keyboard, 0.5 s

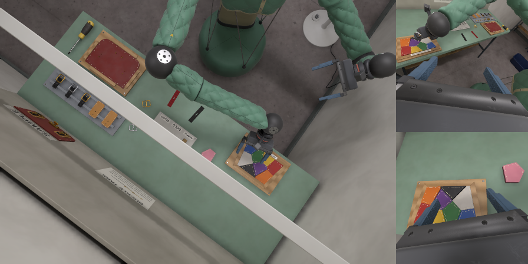R 251 1173 -21, -29 71 -64, -91 0 41, 110. L 479 964 263, -83 54 -16, -24 -7 97, 110. Base. Camera 1259, 1 100 8, 100 -1 0

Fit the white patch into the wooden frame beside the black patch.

R> d12 r46 w94 q13 L> a1
